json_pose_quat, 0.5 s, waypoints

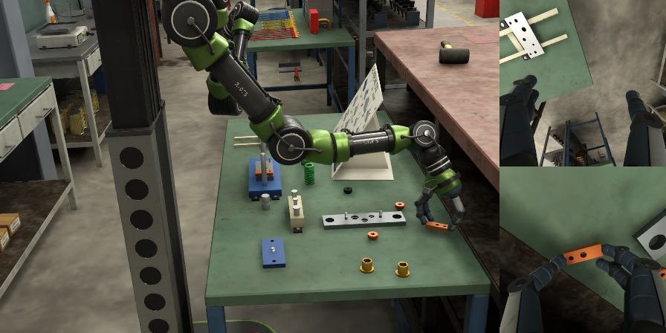R 674 -175 31, -1 1 -100, -76 65 2, 47, tips 0 -33 145, 12 35 147, -12 27 146. L 101 619 254, -6 15 -99, -91 39 12, 126, tips 0 75 145, 12 -74 147, -12 -74 147. Base. Camera 249 -1501 822, -4 91 -41, 100 1 -6
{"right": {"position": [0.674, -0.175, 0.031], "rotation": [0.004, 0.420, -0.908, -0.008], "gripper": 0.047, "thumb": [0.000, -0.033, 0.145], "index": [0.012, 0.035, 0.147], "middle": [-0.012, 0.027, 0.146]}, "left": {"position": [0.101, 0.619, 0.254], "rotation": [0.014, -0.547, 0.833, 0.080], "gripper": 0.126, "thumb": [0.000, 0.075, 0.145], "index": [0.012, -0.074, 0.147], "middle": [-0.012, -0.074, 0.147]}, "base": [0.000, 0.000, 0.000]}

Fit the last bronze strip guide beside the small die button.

{"right": {"position": [0.586, -0.096, 0.093], "rotation": [-0.001, 0.531, -0.848, -0.003], "gripper": 0.031, "thumb": [0.000, -0.026, 0.144], "index": [0.012, 0.025, 0.146], "middle": [-0.012, 0.026, 0.146]}, "left": {"position": [0.100, 0.619, 0.254]}}
